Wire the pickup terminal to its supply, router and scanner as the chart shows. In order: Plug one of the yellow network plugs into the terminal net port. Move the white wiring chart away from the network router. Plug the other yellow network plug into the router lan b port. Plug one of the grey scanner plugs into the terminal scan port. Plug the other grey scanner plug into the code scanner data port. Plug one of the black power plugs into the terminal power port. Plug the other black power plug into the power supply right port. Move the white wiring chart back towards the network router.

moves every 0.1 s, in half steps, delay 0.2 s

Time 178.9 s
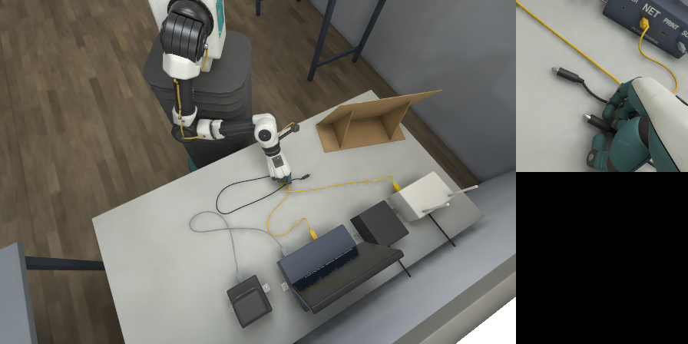C568 R528724345515599505536500407008t517531606i518563608m506544574r490540566l479539560e435694381

R501498501
Rt500501500i500495500
Rt500503500i500495500
R499500501i500495500
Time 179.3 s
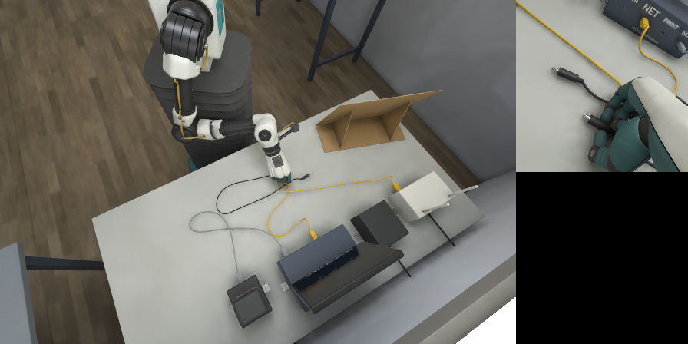C568 R528724345515599505536500407003t517533606i518559608m506544574r490540566l479539560e435694381

Rt500500499i500499499r500500499
R500500503t501502499i501497498m500500498r500500498l500500498
R500498503t501505498i501496497m500500497r500500497
Rt501505498m500500497r500500497l501500497
